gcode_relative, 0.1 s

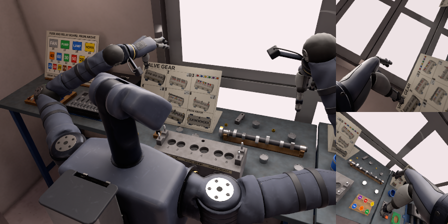R 457 -353 403, 0 0 -100, 100 0 0, 96, tips 15 -12 123, 23 106 124, 6 106 125, -10 40 66, -21 39 60. L 582 198 413, 71 6 -71, -63 52 -58, 96, tips 15 12 123, 23 -106 124, 6 -106 125, -10 -40 66, -21 -39 60. Base. Camera -323 -330 874, 71 39 -58, 43 -90 -8

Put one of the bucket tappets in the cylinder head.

T2 G91 G1 X-16.9 Y7.0 Z-16.7 A-2.1 B6.1 C2.3 S96.0
